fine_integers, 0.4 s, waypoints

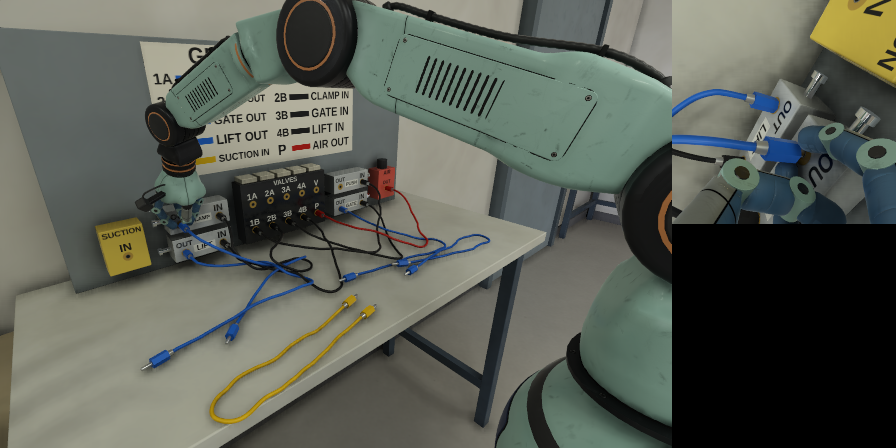R 732 197 123, 41 -1 -91, 91 -3 41, 29, tips 0 28 102, 16 11 146, -16 11 147. Base. Camera -42 385 413, 72 -58 -37, -63 -78 -1
73155,19736,12304,20181,19577,4127,2874,0,2790,10203,1641,1081,14631,-1590,1138,14668,0,0,0

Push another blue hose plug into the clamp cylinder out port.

71778,19599,12207,19917,19657,4375,3616,0,2790,10136,2086,979,14550,-2160,946,14615,18,1,-2
